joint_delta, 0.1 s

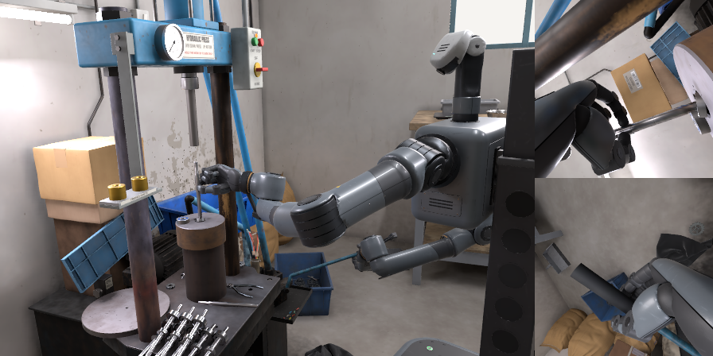R joints -5 10 -53 89 -51 -90 -91, 431 -154 513, 79 -61 0, -12 -16 -98, 18, tips 17 30 123, 25 64 124, 6 64 124, -14 64 121. L joints 21 75 -37 110 -31 -62 29, 636 422 860, 49 87 -6, -85 47 -24, 1, tips 18 -32 108, 25 -55 109, 6 -45 63, -14 -43 56. Torso joints 407. Base. Camera -315 1150 1168, 66 -71 -24, -74 -67 -4

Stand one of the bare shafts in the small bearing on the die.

R500500500500500500500501t500500500i500501501m500500500r500500500 L496496497495485499519499t501494498i500508495m500500500r500500500 B500500500
